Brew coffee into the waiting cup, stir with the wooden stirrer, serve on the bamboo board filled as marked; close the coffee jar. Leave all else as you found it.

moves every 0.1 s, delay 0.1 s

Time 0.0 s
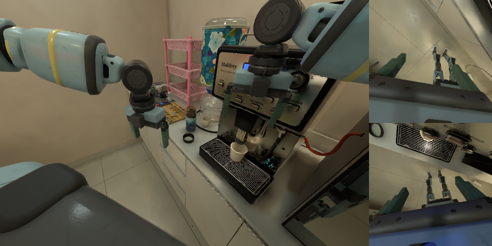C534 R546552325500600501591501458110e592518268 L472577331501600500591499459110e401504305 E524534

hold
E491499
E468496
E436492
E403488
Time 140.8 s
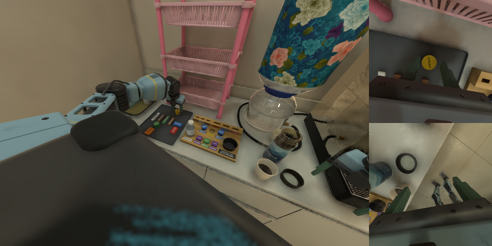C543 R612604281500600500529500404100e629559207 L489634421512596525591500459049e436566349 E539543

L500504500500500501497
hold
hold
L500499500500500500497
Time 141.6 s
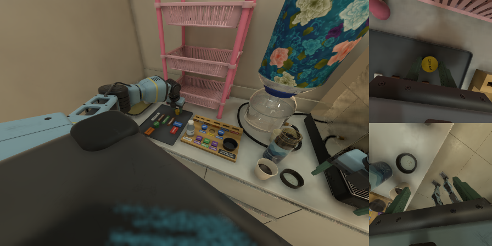C543 R612604281500600500529500404100e629559208 L489635421511596525591500459040e437567349 E539543

hold
L500500500500500500497
hold
hold
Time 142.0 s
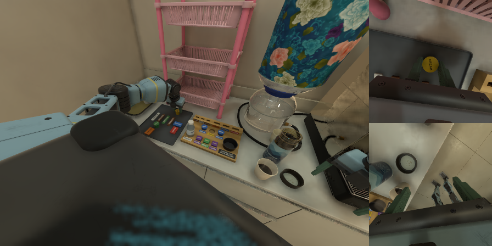C543 R612604281500600500529500404100e629559208 L489635421511596525591500459035e437567349 E539543

L500498500
L500490500
L501481499
L509474492
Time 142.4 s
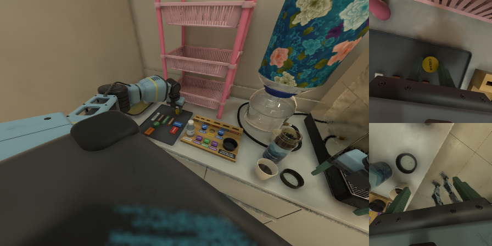C543 R612604281500600500529500404100e629559207 L489632421511596525591500459035e435565349 E539543

L519471484e495485501
L530473475500501499500e499486502
L538478467e505491502
L542482464e511493503
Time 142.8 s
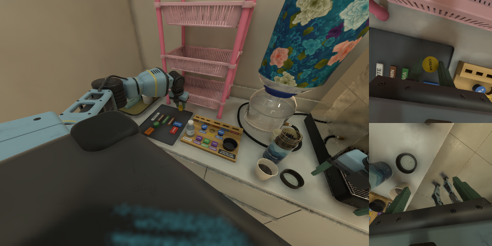C543 R612604281500600500529500404100e629559207 L499621412512596525591500458035e435559349 E538543

L544487463
L544494462500501500500
L545497463
L544505462e528502501
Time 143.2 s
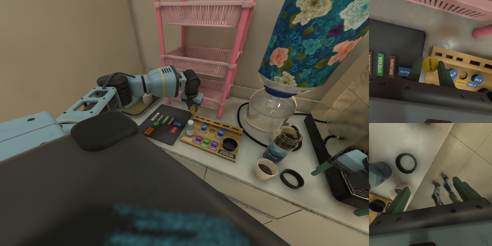C543 R612604281500600500529500404100e629559207 L521616393512596525590500457035e444559351 E539543

L543511463e530504500
L541515465500501499500e530507499
L536521468e529511498
L523524479
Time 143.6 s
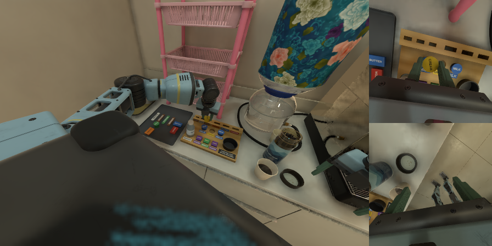C543 R612604281500600500529500404100e629559207 L539622378513596525590499457035e457562350 E539543

L510526491
L502516498
L500505500
hold
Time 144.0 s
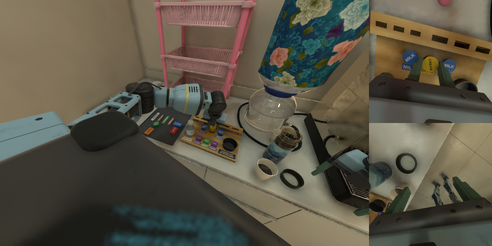C543 R612604281500600500529500404100e629559207 L542629375513596525590499457035e460565349 E539543

hold
L500504500
L500507500499501500500
L500508500
